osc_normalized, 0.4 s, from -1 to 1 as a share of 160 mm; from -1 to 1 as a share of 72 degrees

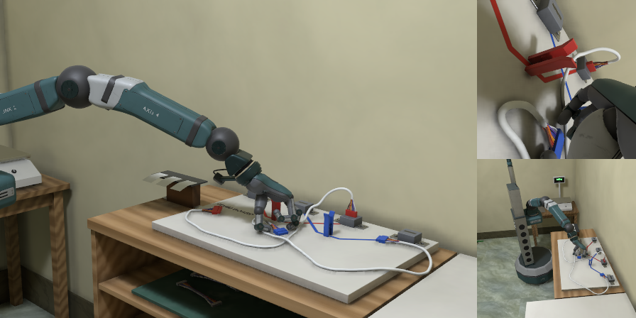R 220 -776 21, -32 -30 -90, 67 -74 0, 23, tips 16 20 107, 17 73 108, 6 43 74. Base. Camera -1012 -1205 505, 89 39 -24, 40 -92 2

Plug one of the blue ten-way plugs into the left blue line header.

[-0.026, -0.022, 0.020, -0.101, 0.068, 0.089, 0.54, 0.005, 0.003, -0.006, 0.000, 0.000, 0.000, 0.000, 0.000, 0.000, 0.000, 0.000, 0.000]
